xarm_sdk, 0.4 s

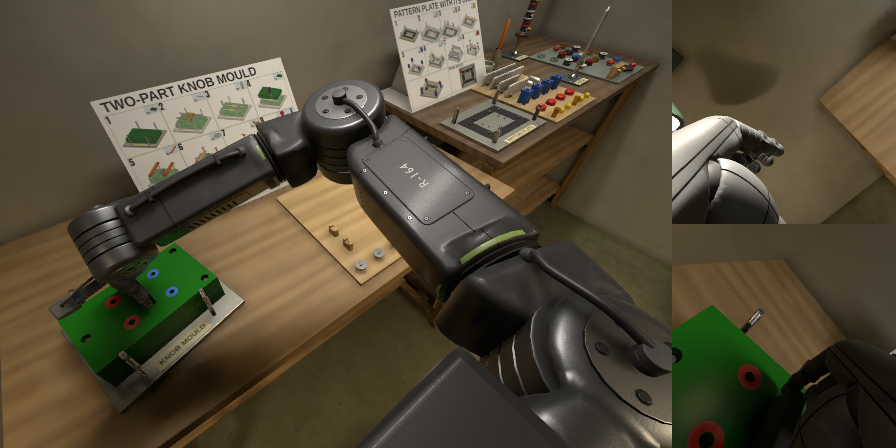R 542 34 90, -2 -1 -100, 97 24 -2, 38, tips 12 6 105, 13 74 107, 5 38 53, -8 36 47, -19 36 42. L 476 343 345, 0 0 -100, -100 0 0, 81, tips 13 10 103, 18 -89 104, 3 -90 105, -11 -90 102, -24 -88 86. Base. Head -38 46. Camera 117 -49 537, 55 -43 -72, -62 -78 0
right.set_servo_cartesian([541.6, 34.2, 90.4, -178.8, 0.4, 103.8])
right.set_gripper_position(399)
right.move_thumb(12.4, 5.7, 105.1)
right.move_index(12.6, 73.9, 106.8)
right.move_middle(5.4, 38.3, 52.7)
right.move_ring(-8.3, 36.3, 46.7)
right.move_little(-18.7, 35.6, 42.4)
left.set_servo_cartesian([476.4, 343.4, 344.9, 179.9, -0.1, -89.9])
left.set_gripper_position(850)
left.move_thumb(12.6, 10.3, 103.3)
left.move_index(17.7, -89.0, 104.3)
left.move_middle(3.4, -89.5, 105.2)
left.move_ring(-10.6, -90.1, 102.1)
left.move_little(-23.7, -87.9, 85.7)
base.move(0.0, 0.0, 0.0)
head.move(-38.3, 45.7)

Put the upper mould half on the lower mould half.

right.set_servo_cartesian([541.2, 33.6, 96.9, -178.7, 0.5, 103.8])
right.set_gripper_position(448)
right.move_thumb(12.4, 3.0, 105.0)
right.move_index(12.4, 77.6, 106.6)
right.move_middle(5.5, 38.3, 52.6)
right.move_ring(-8.3, 36.4, 46.5)
right.move_little(-18.4, 35.6, 42.4)
left.set_servo_cartesian([476.3, 343.5, 344.9, 179.9, 0.0, -90.0])
base.move(0.0, -0.1, 0.0)
